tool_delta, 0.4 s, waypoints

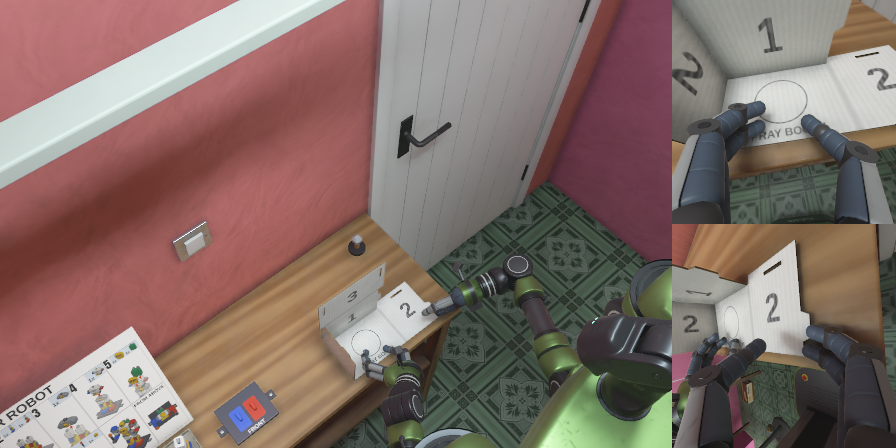R 239 1585 769, -69 72 -5, 62 62 47, 41, tips 0 -29 145, 12 32 147, -12 27 146. L 93 1598 654, -46 54 70, 88 17 45, 39, tips 0 28 145, 12 -28 147, -12 -28 146. Base. Camera 2400, -1 84 55, 100 1 0

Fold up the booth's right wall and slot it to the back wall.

R500496496515534511485t500500500i500490498m500500500 L491501505501497502515t500516502i500501500m500500500 B499500500
